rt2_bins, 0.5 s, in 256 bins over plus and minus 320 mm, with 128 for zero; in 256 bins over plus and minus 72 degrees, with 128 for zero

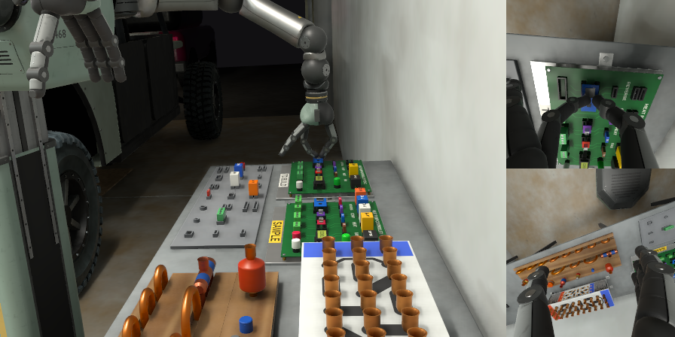R 405 -359 373, 0 0 -100, 0 100 0, 126, tips 0 -75 145, 23 74 147, 0 74 147, -23 74 147. L 510 492 51, 0 1 -100, 96 27 0, 1, tips 0 12 144, 23 -98 132, 0 -7 144, -23 -101 131. Base. Camera 929 -998 448, -37 89 -27, 93 37 -6

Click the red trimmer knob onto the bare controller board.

0 128 128 128 128 128 128 0 128 128 128 128 128 128 128 128 128 128 128 128 104 120 136 128 128 128 187 128 132 128 128 128 127 128 124 128 128 128 128 128 128 128
